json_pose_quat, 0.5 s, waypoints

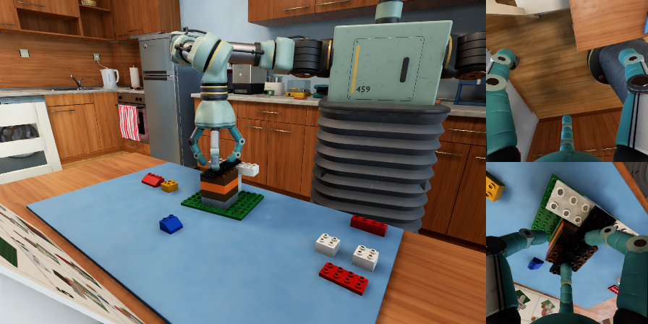R 402 -356 851, 1 2 -100, 12 99 2, 56, tips 0 -38 140, 32 16 136, -31 16 137. L 495 303 1010, 0 0 -100, 0 -100 0, 142, tips 0 82 147, 71 -41 147, -71 -41 147. Base. Camera 945 -98 1050, -90 -32 -31, -34 94 0
{"right": {"position": [0.402, -0.356, 0.851], "rotation": [0.005, 0.060, 0.998, 0.010], "gripper": 0.056, "thumb": [0.000, -0.038, 0.140], "index": [0.032, 0.016, 0.136], "middle": [-0.031, 0.016, 0.137]}, "left": {"position": [0.495, 0.303, 1.010], "rotation": [0.001, 1.000, 0.000, 0.000], "gripper": 0.142, "thumb": [0.000, 0.082, 0.147], "index": [0.071, -0.041, 0.147], "middle": [-0.071, -0.041, 0.147]}, "base": [0.000, 0.000, 0.000]}

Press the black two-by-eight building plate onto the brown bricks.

{"right": {"position": [0.401, -0.358, 0.854], "rotation": [-0.001, 0.060, 0.998, 0.000], "gripper": 0.070, "thumb": [0.000, -0.038, 0.139], "index": [0.036, 0.026, 0.144], "middle": [-0.037, 0.026, 0.143]}, "left": {"position": [0.496, 0.302, 1.010], "rotation": [0.000, 1.000, 0.000, 0.000]}, "base": [0.000, 0.000, 0.001]}
